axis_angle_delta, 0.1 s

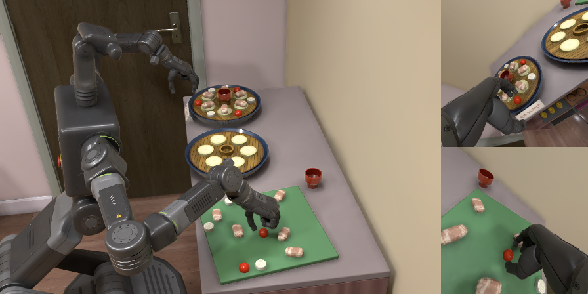R 440 -428 45, -1 0 -100, 97 -23 -1, 23, tips 15 20 124, 15 74 125, 6 43 74, -10 41 65, -22 39 60. L 401 295 118, 0 0 -100, -97 26 0, 62, tips 15 -8 124, 24 -85 126, 6 -86 126, -10 -40 66, -22 -39 60. Base. Camera 54 -1394 1063, 22 78 -58, 95 -31 -5

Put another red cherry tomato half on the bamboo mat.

right position: -0.1 0.0 -1.3; rotation: -0.21 -0.93 0.30 0.1; thumb: 0.0 0.1 0.1; index: 0.0 -0.1 0.0; middle: 0.0 0.0 0.0; ring: 0.0 0.0 0.0; little: 0.0 0.0 0.0
left position: 0.0 0.0 0.0; gripper: 6.2; thumb: 0.0 0.1 0.0; index: 0.0 0.0 0.0; middle: 0.0 0.0 0.0; ring: 0.0 0.0 0.0; little: 0.0 0.0 0.0
base: 0.0 0.0 0.0
